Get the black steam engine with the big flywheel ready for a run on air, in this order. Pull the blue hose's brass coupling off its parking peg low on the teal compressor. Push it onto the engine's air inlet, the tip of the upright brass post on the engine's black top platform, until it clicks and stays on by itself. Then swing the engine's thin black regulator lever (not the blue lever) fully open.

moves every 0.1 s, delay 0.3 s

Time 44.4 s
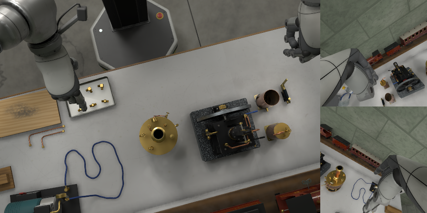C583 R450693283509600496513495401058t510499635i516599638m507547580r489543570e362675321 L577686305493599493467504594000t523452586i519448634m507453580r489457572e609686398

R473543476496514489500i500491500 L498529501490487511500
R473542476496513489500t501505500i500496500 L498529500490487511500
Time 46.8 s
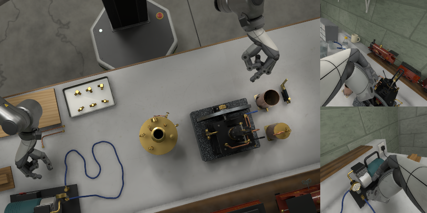C583 R397791226546565439420500440009t516532633i517566634m507547579r489544570e337724326 L571737300472560425406500535000t523452586i519448634m507453580r489457572e613758399

R506522493500501500500
R504513496
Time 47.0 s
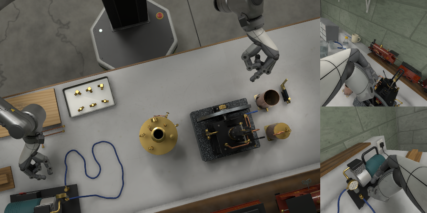C583 R398798223545564438419500441011t515531633i517570635m507547580r489543571e339729323 L571737300472560425406500535000t523452586i519448634m507453580r489457572e612758398

R502507500
R501501501
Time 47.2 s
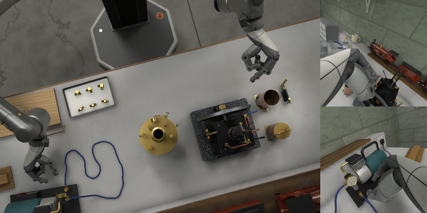C583 R399804221545564438419500442016t515528634i516573635m507547580r489544571e342732320 L572737300472560425406500535000t523452586i519448634m507453580r489457572e613758398

R501500501
hold
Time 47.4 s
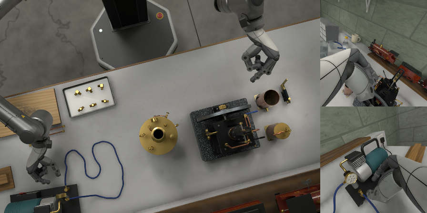C583 R399806220545564438419500442016t515528634i516573635m507547580r489544571e343734320 L572737300472560425406500535000t523452586i519448634m507453580r489457572e613758398

hold
hold
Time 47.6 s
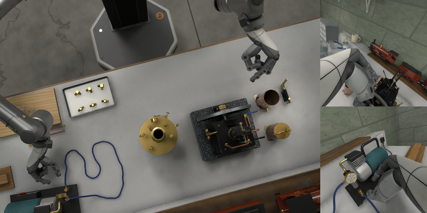C583 R399806220545564438419500442016t515528634i516573635m507547580r489544571e343734320 L571737300472560425406500535000t523452586i519448634m507453580r489457572e613758398

hold
R500497502
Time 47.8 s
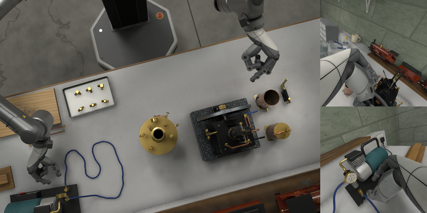C583 R400806220545564438419500442016t515528634i516573635m507547580r489544571e343734320 L572737300472560425406500535000t523452586i519448634m507453580r489457572e613758398

hold
R500498502
hold
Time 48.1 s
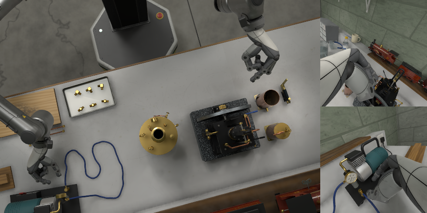C583 R400806220545564438419500442016t515528634i516573635m507547580r489544571e343734320 L572737300472560425406500535000t523452586i519448634m507453580r489457572e613758398

hold
R502502498
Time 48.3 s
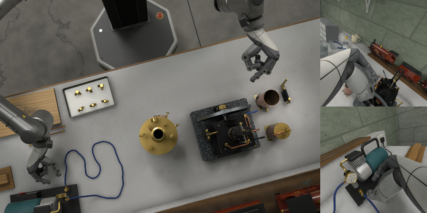C583 R400805221545564438419500442016t515528634i516573635m507547580r489544571e343734320 L571737300472560425406500535000t523452586i519448634m507453580r489457572e613758398

R505506495
R509511489
R511516484500501500500
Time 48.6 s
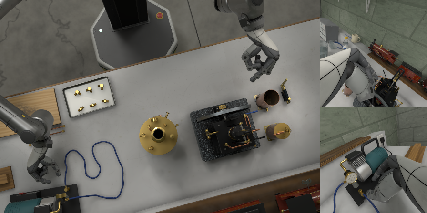C583 R400806220545564438419500442016t515528634i516573635m507547580r489544571e343734319 L571737300472560425406500535000t523452586i519448634m507453580r489457572e613758398

R513518483
R512516484
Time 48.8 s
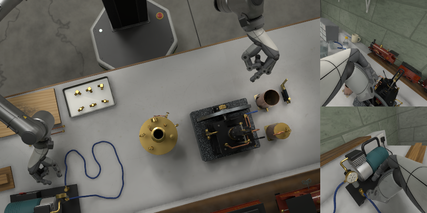C583 R401807219545564438419500442016t515528634i516573635m507547580r489544571e345736318 L571737300472560425406500535000t523452586i519448634m507453580r489457572e613758398

R510513487
R508510491
